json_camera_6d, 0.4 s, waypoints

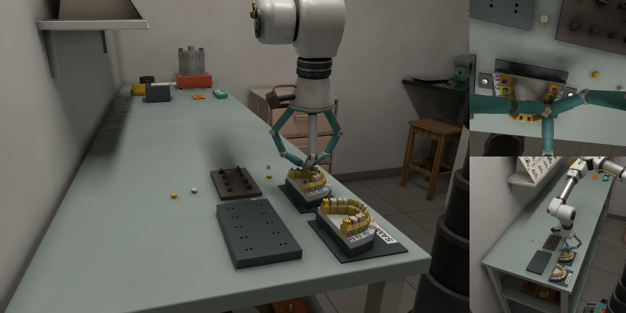R 141 39 673, 2 89 45, 9 -45 89, 10, tips 0 -11 167, 10 6 167, -10 6 168. Base. Camera 311, -1 -93 -36
{"arm": {"position": [0.141, 0.039, 0.673], "rotation": [-0.996, -0.026, 0.090, 0.092, -0.449, 0.889], "gripper": 0.010, "thumb": [0.000, -0.011, 0.167], "index": [0.010, 0.006, 0.167], "middle": [-0.010, 0.006, 0.168]}, "base": [0.000, 0.000, 0.000]}

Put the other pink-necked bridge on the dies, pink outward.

{"arm": {"position": [0.141, 0.042, 0.674], "rotation": [-0.996, -0.027, 0.090, 0.092, -0.437, 0.895], "gripper": 0.000, "thumb": [0.000, -0.008, 0.166], "index": [0.004, 0.003, 0.164], "middle": [-0.004, 0.004, 0.165]}, "base": [0.000, 0.000, 0.000]}
